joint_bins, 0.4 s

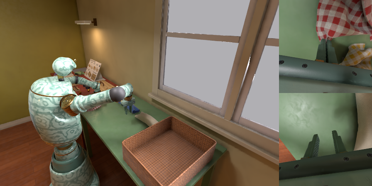R joints 129 46 -127 107 -99 85 -63, 486 -255 148, 0 -1 -100, 100 1 0, 33. L joints 80 50 -84 122 104 -107 101, 420 195 45, 7 1 -100, 9 100 1, 2. Torso joints 283. Base. Camera -78 -1149 819, 55 72 -43, 80 -61 0

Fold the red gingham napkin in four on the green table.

128 128 128 128 128 128 128 77 144 136 145 151 137 127 94 11 128 128 128 128
